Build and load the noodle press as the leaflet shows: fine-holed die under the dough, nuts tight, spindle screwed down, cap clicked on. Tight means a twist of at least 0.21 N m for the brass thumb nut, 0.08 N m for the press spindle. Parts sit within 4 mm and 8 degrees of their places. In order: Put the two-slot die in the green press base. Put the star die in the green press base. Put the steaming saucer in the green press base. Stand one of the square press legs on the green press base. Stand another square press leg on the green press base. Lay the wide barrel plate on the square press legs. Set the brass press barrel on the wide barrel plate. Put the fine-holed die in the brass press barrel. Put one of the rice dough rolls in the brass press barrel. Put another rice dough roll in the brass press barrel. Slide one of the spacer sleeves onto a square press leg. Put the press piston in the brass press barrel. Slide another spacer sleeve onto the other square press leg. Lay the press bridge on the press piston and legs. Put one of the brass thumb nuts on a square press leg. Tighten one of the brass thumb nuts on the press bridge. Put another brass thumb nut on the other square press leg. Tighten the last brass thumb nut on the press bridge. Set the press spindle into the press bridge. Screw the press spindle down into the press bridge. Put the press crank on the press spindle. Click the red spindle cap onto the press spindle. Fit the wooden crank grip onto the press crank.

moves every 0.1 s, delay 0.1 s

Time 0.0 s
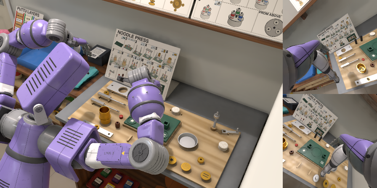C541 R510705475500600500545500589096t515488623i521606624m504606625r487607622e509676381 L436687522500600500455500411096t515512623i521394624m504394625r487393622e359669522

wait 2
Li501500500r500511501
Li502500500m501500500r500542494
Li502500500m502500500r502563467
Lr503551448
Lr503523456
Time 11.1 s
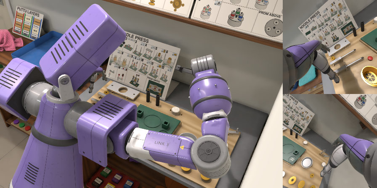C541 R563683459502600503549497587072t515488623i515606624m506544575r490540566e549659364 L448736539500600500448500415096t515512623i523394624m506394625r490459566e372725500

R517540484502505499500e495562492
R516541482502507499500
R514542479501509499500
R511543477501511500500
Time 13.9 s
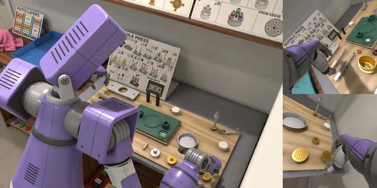C541 R572765426500600500583500556033t515513611i515579610m506544575r490540566e505733357 L451736538500600501417500445050t515486624i524422626m506421625r490459566e368721502

Rt500504498i500498500m500500499r500500499 Lt500499500i500501500m500501500r500501500
R500500500t500504499i500498500m500500498r500500498 Lt500501500i500499500r500500501
R500503501t500502500i500499500m500500499r500501498 Lt500503500
R500506501t500498500i500503501m500499500r500500501 Lt500501500
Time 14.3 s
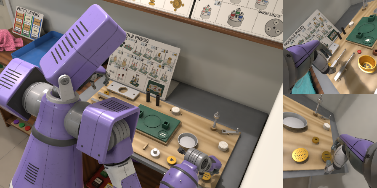C541 R572765426500600500583500556027t515518610i516576609m506544572r490540564e504733357 L451736538500600501417500445046t515484624i524423625m506423625r490460566e368721502

R501510501t500495501i499505502m500500502
R501513500t500495501m500500502
R500512500r500500501
R500509500i500501500
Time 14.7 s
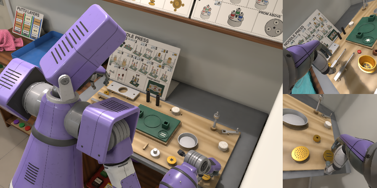C541 R573770426500600500583500556033t515513611i515580611m506544574r490540566e503734358 L451736538500600501417500445047t515484624i524422625m506423625r490459566e368721502

R500505500
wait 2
Rt501503496i501497496
Rt501505496i501495496
hold
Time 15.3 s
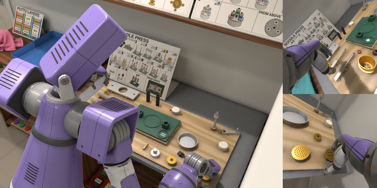C541 R573771426500600500583500556033t516513610i515580610m506544574r490540566e503734358 L451736538500600501417500445047t515484624i524422625m506423625r490459566e368721502

Rt500504499i500496500
Rt500505499i500495500
Ri501495500
Rt500501500i500499500
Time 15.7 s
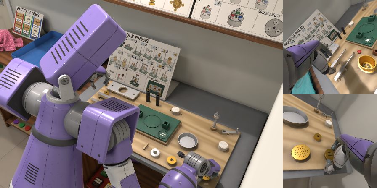C541 R573771426500600500583500556025t516519607i516574608m506544574r490540566e503734358 L451736538500600501417500445047t515484624i524422625m506423625r490459566e368721502

Ri500498499m500500499r500500499
Rt500503499i500496498m500500497r500500497
R500499500
R499493502m500500497r500500497
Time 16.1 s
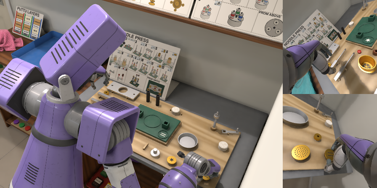C541 R573771426500600500583500556024t516520607i517573607m506544573r490540565e503734358 L451736538500600501417500445047t515484624i524422625m506423625r490459566e368721502

R496487506t501504499i501496499m500500497r500500497
R486483519t501505499i501495499m500500497
R474483532i501494499m500500497r500501497
R466487542t500506499i501493499m500500497
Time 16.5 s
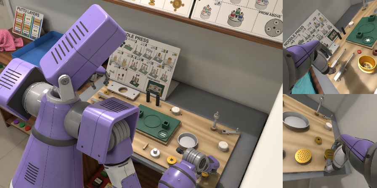C541 R570767430500600500583500556023t517520606i517573607m506544569r490540561e504734359 L451736538500600501417500445047t515484624i524422625m506423625r490459566e368721502

R463490548
R462494549t500507498i501493498m500500497r500501498
R461495550
R461497550
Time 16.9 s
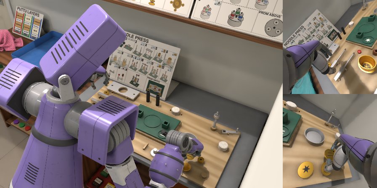C541 R555762449500600500583500556023t516520607i517572608m506544566r490542559e504740372 L451736538500600501417500445047t515484624i524422625m506423625r490459566e368721502

R461497550m500501498r500501498
R461498550500499501500
R464499546
R471500536
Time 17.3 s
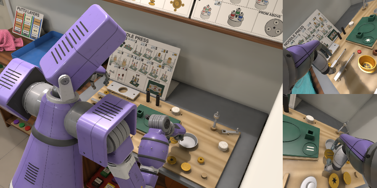C541 R539761470500600500583500556023t516521607i517572608m506545563r490543556e501746390 L451736538500600501417500445047t515484624i524422625m506423625r490459566e368721502

R480500524
R491500512
R497500504
hold
